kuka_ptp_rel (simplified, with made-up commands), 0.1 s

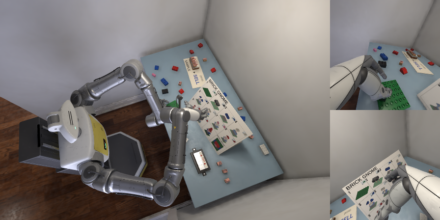R joints 93 52 -55 93 -118 81 -55, 719 -55 1064, 43 62 -66, 71 -68 -18, 104, tips 9 -10 133, 25 112 135, 7 113 135, -11 113 131. L joints 118 25 -120 102 -100 90 29, 608 114 825, 73 9 -68, 12 -99 0, 17, tips 15 -27 135, 16 -74 136, 7 -46 79, -11 -43 71. Torso joints 525. Base. Camera 463 -411 1959, 9 40 -91, 95 -32 -5

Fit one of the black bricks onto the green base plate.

L: PTP_REL {A1 0.88, A2 0.96, A3 -0.32, A4 3.74, A5 -2.71, A6 -1.14, A7 0.67}
L: GRIP(30.1)
L: SET_thumb({thumb_x -0.2, thumb_y 2.1, thumb_z -0.5})
L: SET_index({index_x 0.1, index_y -2.7, index_z 0.0})
